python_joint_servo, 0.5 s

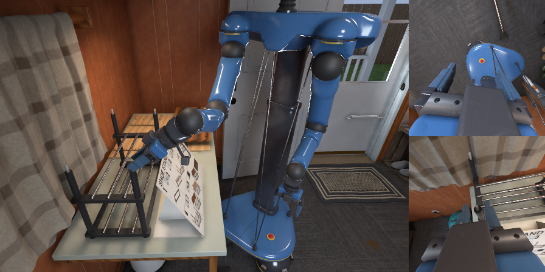R joints -24 55 61 -48 -93 59, 765 -96 1126, 53 -58 -62, -75 -67 -1, 36. L joints 6 -32 115 0 -83 0, 232 231 713, 0 0 -100, 10 -100 0, 94. Torso joints 675. Base. Camera 1057 439 1549, -65 -56 -50, -65 76 -1
right.servo_j([-0.417, 0.955, 1.065, -0.846, -1.618, 1.038])
right.gripper.move(0.036)
left.servo_j([0.101, -0.550, 2.001, -0.001, -1.454, -0.002])
left.gripper.move(0.094)
torso.move(0.675)
base.move(0.000, 0.000, 0.000)

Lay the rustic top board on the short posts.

right.servo_j([-0.360, 0.661, 1.653, -0.764, -1.681, 0.950])
right.gripper.move(0.031)
left.servo_j([0.102, -0.550, 2.000, 0.000, -1.453, -0.004])
